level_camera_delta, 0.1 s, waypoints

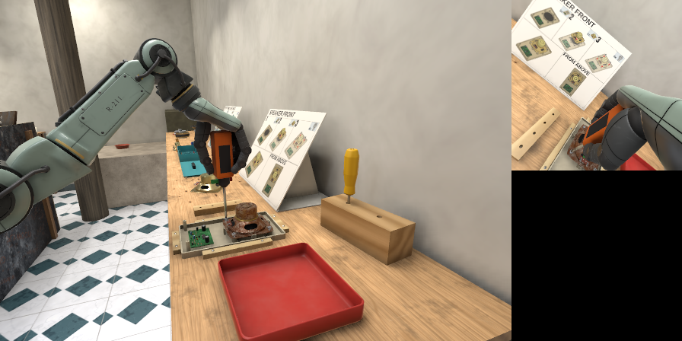R -85 154 627, 1 100 0, 93 -1 37, 36, tips 20 27 148, 27 81 150, 4 83 150, -16 75 145. Base. Camera 310, -1 26 97, 100 4 0

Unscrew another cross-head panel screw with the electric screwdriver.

R545471514500499500486t503538487i500477492m501486495r500500500 B501500500
